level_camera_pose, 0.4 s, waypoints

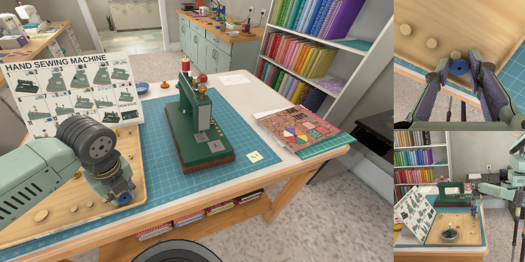R -213 451 216, -8 99 6, 68 2 73, 32. Base. Head -17 43. Camera 481, 0 68 73, 100 0 0
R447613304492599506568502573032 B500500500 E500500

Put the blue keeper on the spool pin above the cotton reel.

R447610304492599506568502573028
